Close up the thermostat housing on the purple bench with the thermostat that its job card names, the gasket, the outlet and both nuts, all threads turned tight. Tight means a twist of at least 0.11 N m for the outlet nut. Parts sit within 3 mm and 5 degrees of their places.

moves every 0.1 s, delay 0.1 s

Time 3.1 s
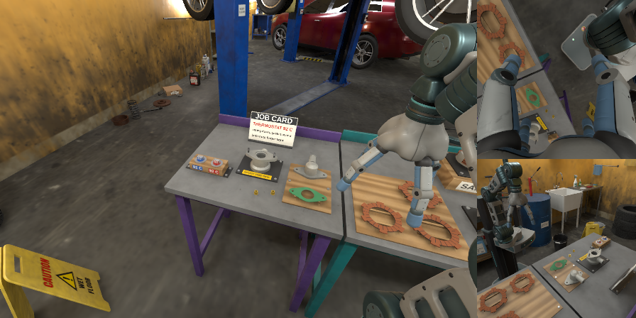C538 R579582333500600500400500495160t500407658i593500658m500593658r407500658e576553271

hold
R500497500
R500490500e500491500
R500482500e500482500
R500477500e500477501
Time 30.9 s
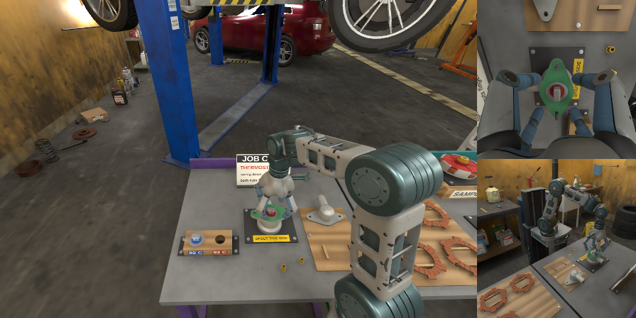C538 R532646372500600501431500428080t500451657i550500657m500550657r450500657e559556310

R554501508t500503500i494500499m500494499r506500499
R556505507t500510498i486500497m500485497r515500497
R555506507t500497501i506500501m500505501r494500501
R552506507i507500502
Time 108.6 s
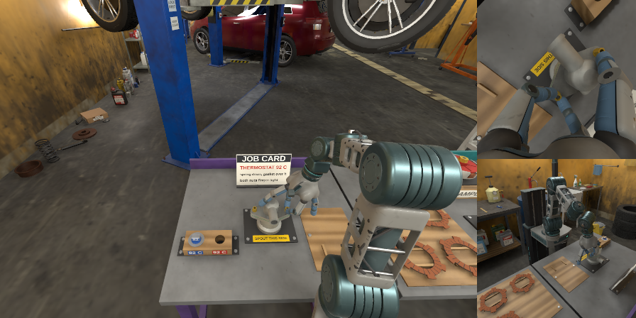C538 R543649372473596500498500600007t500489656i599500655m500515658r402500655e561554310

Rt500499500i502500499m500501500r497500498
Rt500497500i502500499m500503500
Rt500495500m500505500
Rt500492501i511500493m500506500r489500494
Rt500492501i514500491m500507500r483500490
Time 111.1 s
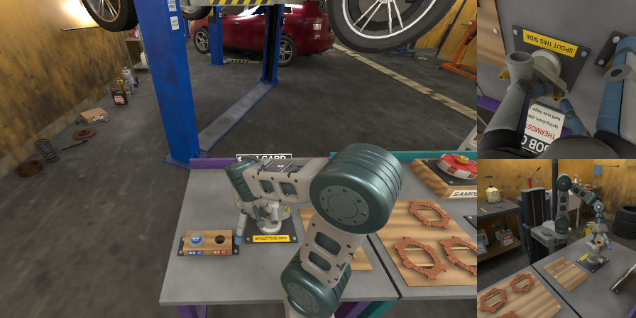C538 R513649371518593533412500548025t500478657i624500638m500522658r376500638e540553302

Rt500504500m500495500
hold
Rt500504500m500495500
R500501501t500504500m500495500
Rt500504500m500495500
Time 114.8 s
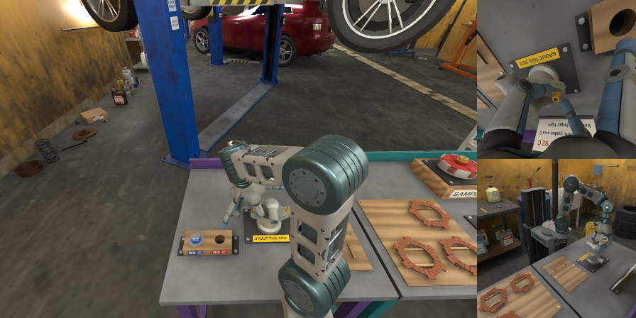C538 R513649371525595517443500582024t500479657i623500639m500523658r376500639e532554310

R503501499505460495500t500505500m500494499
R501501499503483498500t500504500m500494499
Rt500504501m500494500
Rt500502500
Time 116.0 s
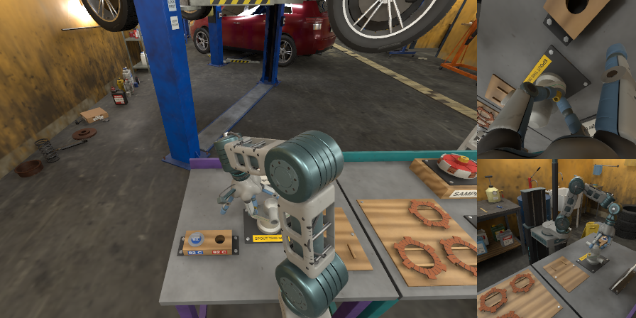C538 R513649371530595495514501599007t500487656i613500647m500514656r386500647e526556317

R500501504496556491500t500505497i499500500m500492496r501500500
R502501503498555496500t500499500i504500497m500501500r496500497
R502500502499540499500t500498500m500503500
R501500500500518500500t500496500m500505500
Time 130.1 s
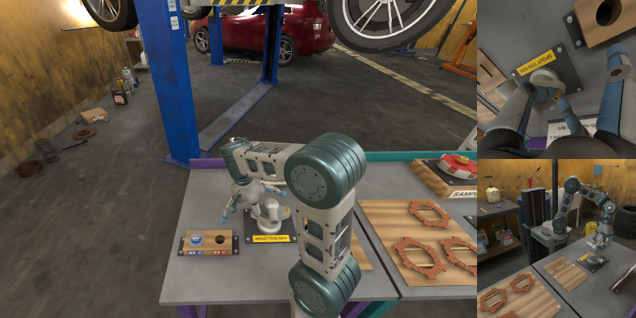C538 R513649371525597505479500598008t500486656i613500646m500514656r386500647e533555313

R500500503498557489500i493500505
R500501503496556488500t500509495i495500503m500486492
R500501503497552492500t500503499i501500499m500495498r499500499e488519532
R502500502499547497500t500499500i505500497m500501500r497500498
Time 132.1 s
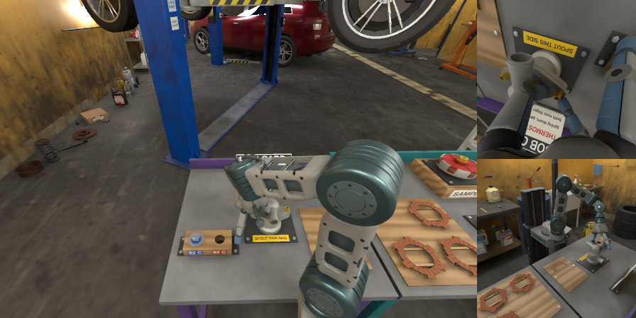C538 R513649371518593533412500548013t500484657i624500638m500516658r376500639e542553305

R500501500499505501500t500509496i497500503m500487493r503500502
R500501501496525503500t500514492i493500506m500480487r506500505
R499500503494545505500t500513492i493500506m500478486r507500506
R499500503494555507500t500513493i493500506m500478486r507500505
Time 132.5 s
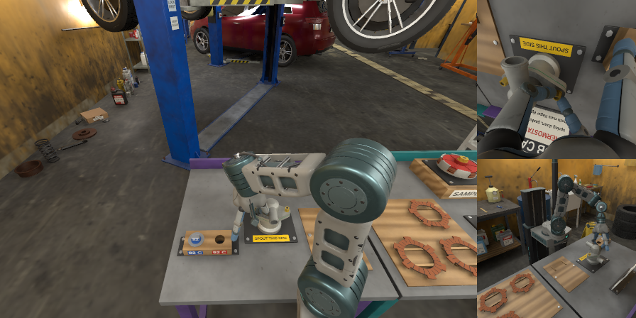C538 R513649371522594525425499566008t500487656i620500641m500514657r380500642e541554307

R500500503496557507500i493500505m500479488r507500505
R500500503499557501500i493500505m500480488r507500505
R500500503500557494500i493500505r507500505
R500500503498557489500i493500505r507500505
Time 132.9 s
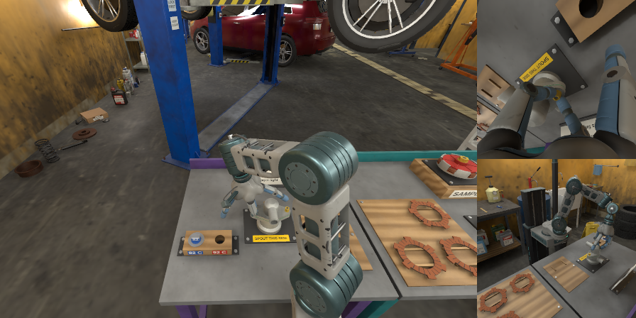C538 R513649371528596500499500600007t500487656i612500648m500513656r388500648e532556316

R500501504496556488500t500510495i495500503m500485492r504500503
R500501503496553492500t500503498i501500499m500495497r499500499
R502501502499549497500t500499500i505500497m500501500r496500497
R503500501500535499500t500497500m500503500r496500497
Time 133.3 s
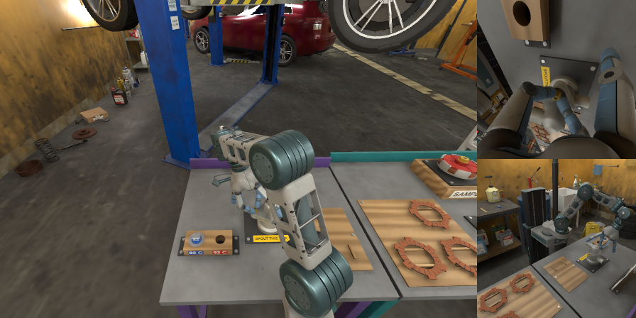C538 R513649372528591471572500570009t500486656i608500650m500514656r392500650e520563330

R501500500500516500500t500496499m500505500
Rt500498499
Ri501500499
Ri501500499
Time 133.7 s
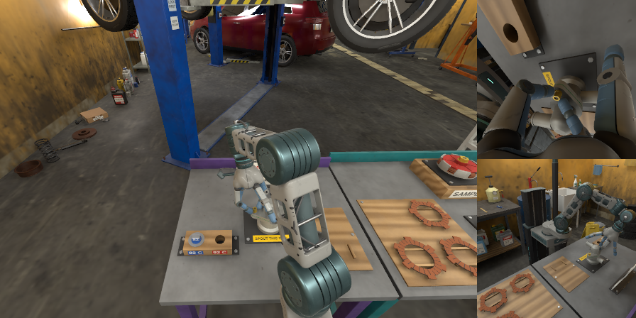C538 R513649372521591465586500551017t500482656i612500648m500518656r389500648e523563333

hold
Ri501500499
R500500500500488500500
R499500499500470500500
R498500497501457501500
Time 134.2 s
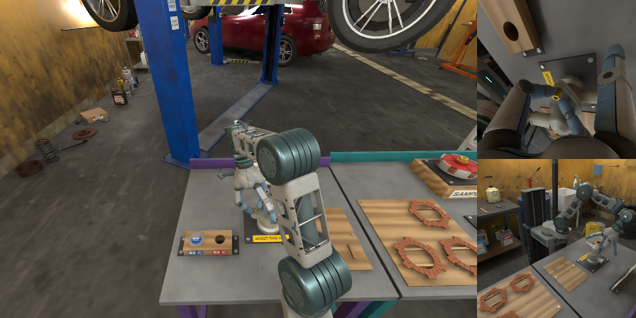C538 R514649372522591466585500553017t500482656i613500647m500518656r389500648e523563333

R498500496503449505500i501500499m500501501r499500499
R501499496504445510500t500499501i502500498m500502501r497500498
R502499497503443512500
R501500497501443509500r496500498
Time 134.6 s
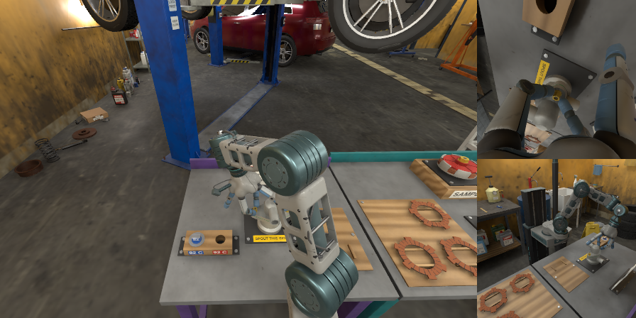C538 R514649371532594491526501597018t500481656i614500646m500519656r388500647e526559323

R499500497501443501500t500499500i505500496r494500495
R500500497503444495500t500504501i509500493m500497501r490500492
R501500498505444493500t500503501
R503501498506449493500t500503501m500496501
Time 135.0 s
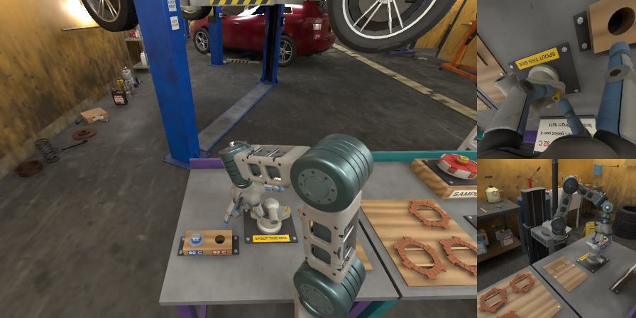C538 R513649371524595517445499583019t500482657i619500642m500520657r381500643e536555311

R502501499504469496500t500499500m500495500
Rm500494499
R500501501500499500500t500503499m500493497
R500501500499506501500t500510496i497500502m500486492r503500503
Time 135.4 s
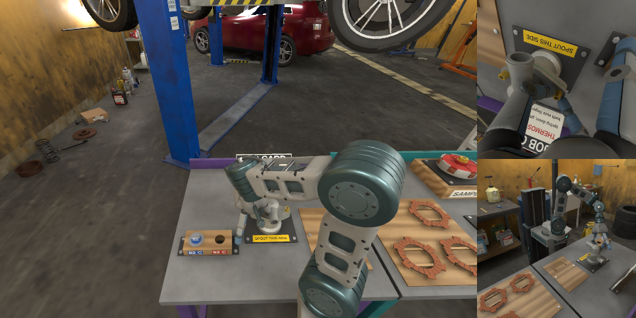C538 R513649371518593533412500548013t500484657i624500639m500515658r376500638e543553305

R500501501496526503500t500515493i494500506m500479487r507500506
R499500503494546505500t500511494i493500506m500481488r507500506
R499500503494556507500t500508495i493500505m500483490r507500506
R500500503496558507500t500510495i493500505m500483490r507500505
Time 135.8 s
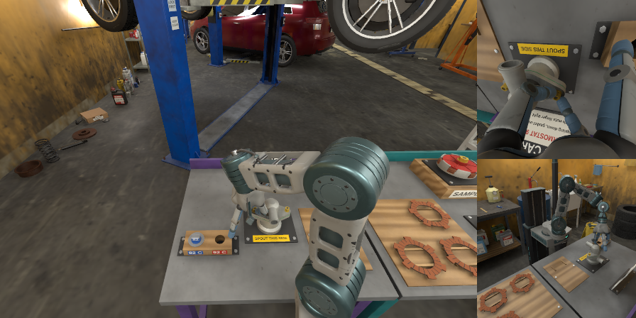C538 R513649371523595521434500575008t500487656i619500643m500513657r381500643e538554309

R501500503499557500500t500512494i493500505m500482489r507500505
R500500503500557493500t500513493i493500505m500480488r507500505
R500501503498557489500i493500505r507500505
R500501503496555489500t500509495i496500502m500486492r504500503
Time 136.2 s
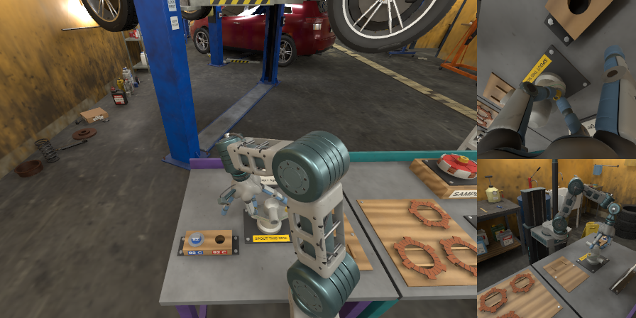C538 R513649371530595496512501599007t500486656i610500649m500513656r389500649e528557320

R501501503496551493500t500503499i502500499m500496498r499500499
R502501502498547497500t500499500i505500497m500501500r496500497
R502500501500533499500t500497500m500503500
R501500500500513500500t500495499m500505500r497500498
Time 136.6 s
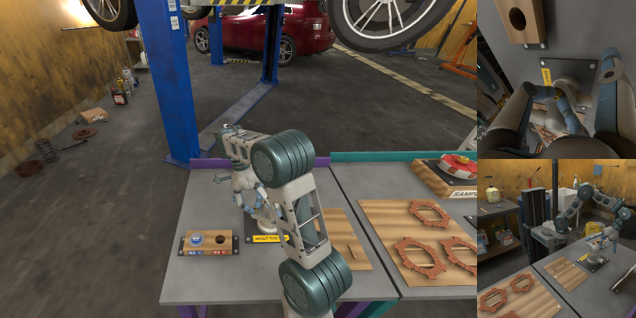C538 R513649372526591468577500563009t500485657i610500650m500514656r391500650e521563332

R499500499501487501500
R499500499501465501500t500498500i501500499
R499500498502451503500m500503500
R499500496504445507500i500500499
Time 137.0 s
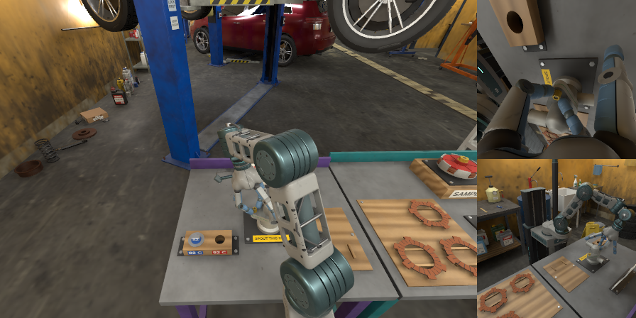C538 R513649372528592472571500571018t500481656i612500648m500518656r388500648e521563331

R501499496504443510500i499500500m500503501
R502499497502444511500
R500500498500452507500t500499500i505500497r495500496
R500500498500468502500t500499501i508500494r492500493
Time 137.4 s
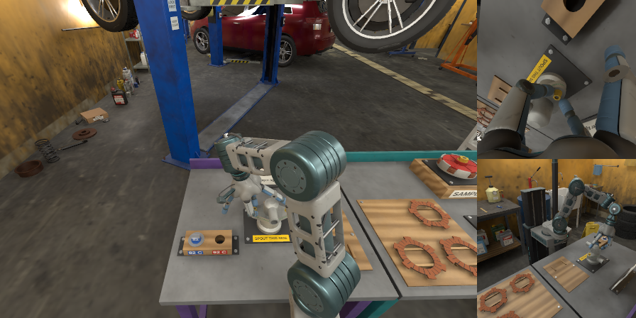C538 R513649371528596501497500600020t500481656i611500648m500520656r388500648e530557318

R500499499500483500500t500498501i509500493r491500493
Ri507500494m500501501r493500494
Ri505500496r495500496
Ri503500497
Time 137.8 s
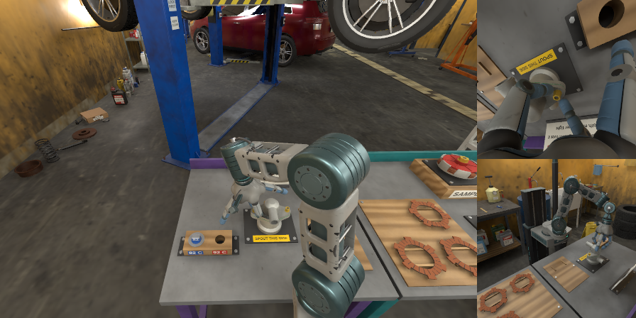C538 R513649371524597509465500594023t500479657i620500641m500521657r379500641e535555313

hold
R500500500500500500500i501500499r499500499
hold
R500500500500499500500t500505500m500495500
hold
Rt500505500m500494500
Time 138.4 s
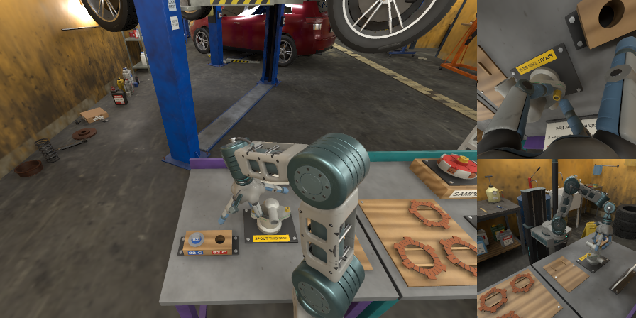C538 R513649371524597509465500594023t500479657i624500638m500521658r376500639e534555313

Rt500505500m500494500
Rt500505500m500494500
Rt500506500m500499500
Rt500504498m500493497
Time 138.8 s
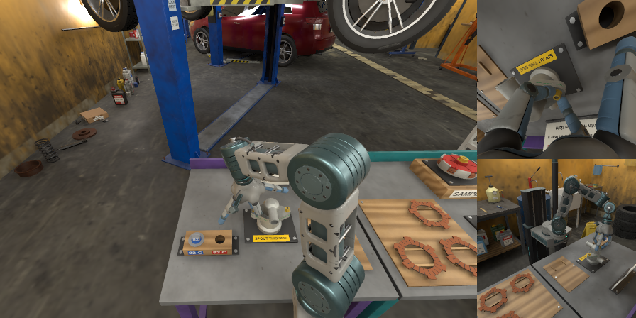C538 R513649371524597509465500594010t500486658i624500638m500515658r376500638e535555313

Rt500514491i498500502m500476485r502500502
Rt500523484i494500505m500462472r505500505
Rt500527481i493500506m500458466r507500506
R500500500500509499500i493500506r507500506
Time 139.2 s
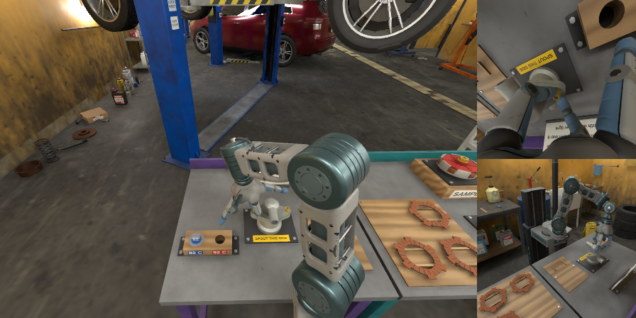C538 R513649371524597509465500594007t500487657i622500640m500513658r378500640e535555313

R500501501500527498500i493500505r507500506
R499502502500541497500i493500505r507500505
R499503502500545494500i493500505m500460467
R500504502498543492500i493500505r504500503
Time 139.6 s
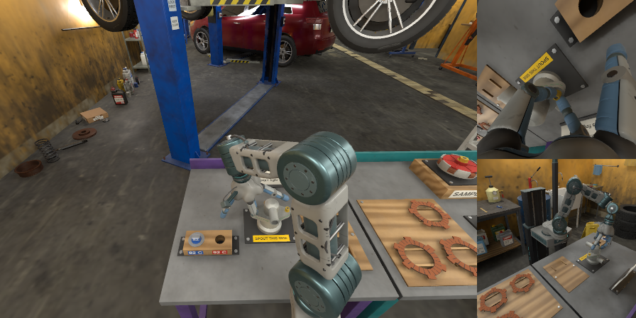C538 R513649371528596501498500600006t500488657i613500647m500513657r387500647e530557317

R500504502496539491500i493500505m500461468r506500504
R500504502496535493500
R501504502497531495500i499500500r502500501
R501504501499527498500i503500498m500461469r501500500
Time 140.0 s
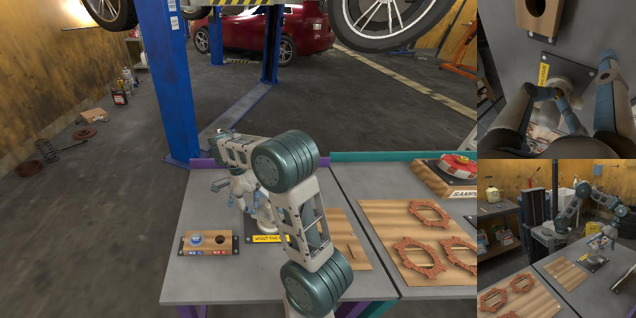C538 R513649372533593482547500588006t500487657i606500652m500512657r392500651e520562328

R501504501499523499500i503500498r501500501
R501504501499519500500i498500501m500461468r504500502
R501504501499516500500i498500501
R501503500500511500500i498500501r501500500
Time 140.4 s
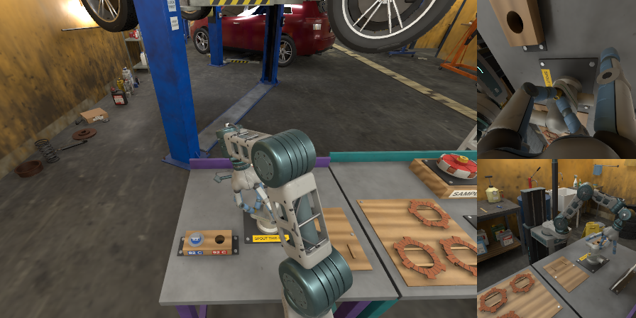C538 R513649372526591468578500563006t500487657i607500651m500512657r395500652e521563332

Ri498500501r502500501
Ri497500501r503500501
hold
Ri497500502r503500501
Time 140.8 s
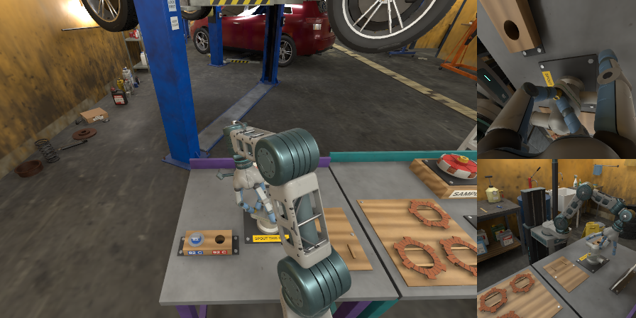C538 R513649372522591466583500555006t500487657i603500653m500512657r398500654e522563333

Rt500516491i499500501m500476485r501500500
Rt500501499i501500500m500498499r498500500
Rt500498500i502500499m500502500r498500499
Rt500496500m500504500
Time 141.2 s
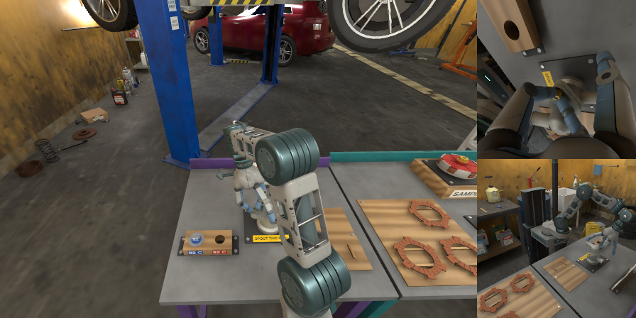C538 R513649372522591466584500555007t500487657i602500654m500513657r400500655e522563333

Rt500494500i506500496m500508500r494500497
Rt500493500i511500493m500509501r486500492
Rt500496500i512500492m500510502r486500491
Ri512500491m500510503r486500489
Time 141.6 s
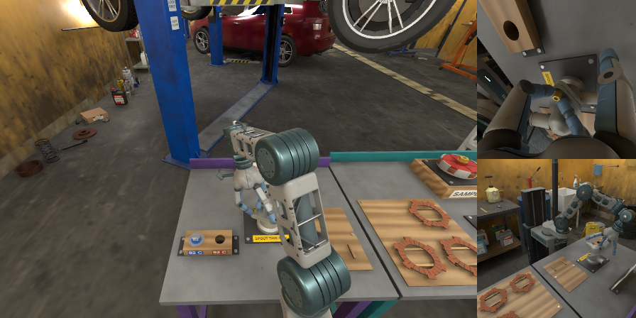C538 R513649372523591466584500555017t500480657i608500651m500516655r393500651e522563333

R501497500i509500492m500510504r490500491
R501486501i508500493m500510504r494500495
R501473500502500501500t500490501i506500495m500517502r496500496
R500460495507500505500t500482501m500516500r497500497e518489480
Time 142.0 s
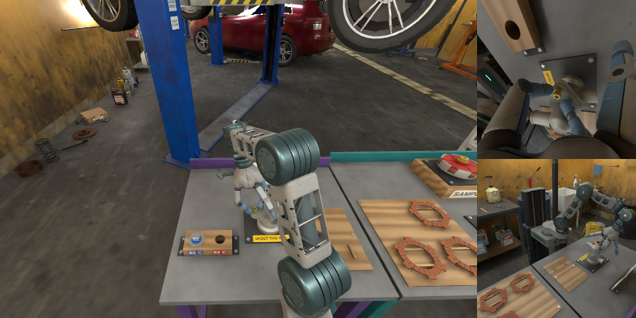C538 R514647372522591466584500555027t500478657i620500641m500525658r379500641e523563332

R500455490511500507500m500511499e531480463
R503462483512500508500e533477453
R502473480511500508500e528481449
R500478477511500508500
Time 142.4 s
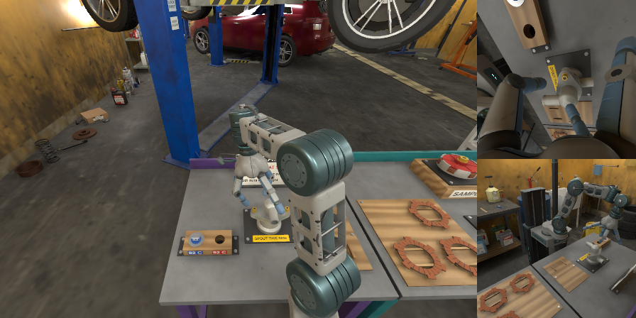C538 R514630369514597479584499555059t500461658i624500638m500539658r376500638e533556318

R501479475511500508500
R502481473510500507500
R500485477507500505500
R500488483504500504500
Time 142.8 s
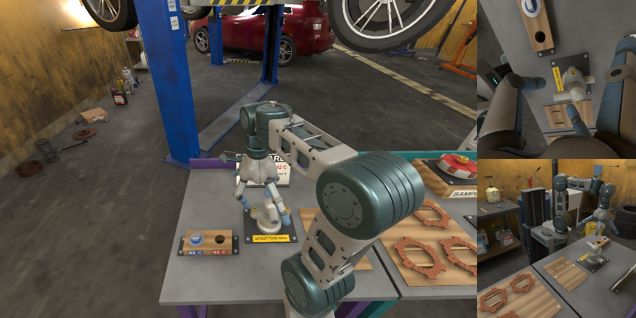C538 R514623360504600494584500555060t500461658i624500638m500540658r376500638e543553296

R501494491502500502500
R501498497
hold
hold
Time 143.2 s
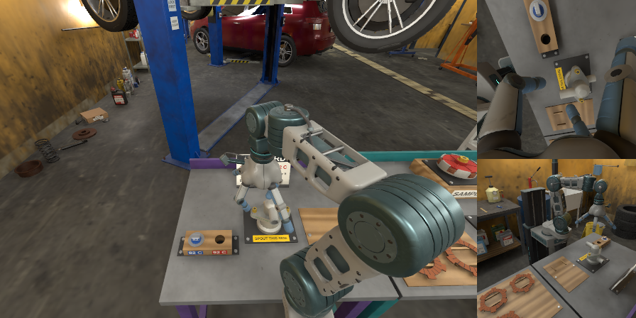C538 R514619354500600501584500555060t500460658i624500638m500540658r376500638e546554289

hold
hold
hold
hold
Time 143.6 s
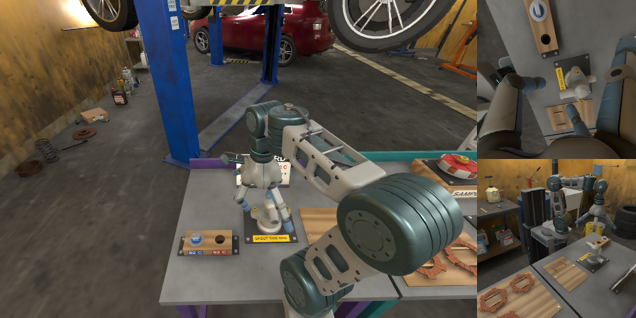C538 R514619354500600500584500555060t500460658i624500638m500540658r376500638e546554289

hold
hold
hold
hold
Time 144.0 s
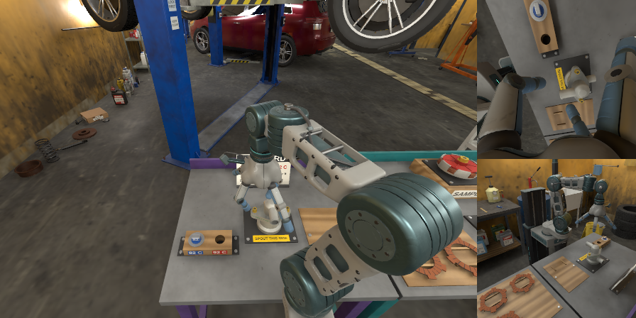C538 R514619354500600500584500555060t500460658i624500638m500540658r376500638e546554289

done
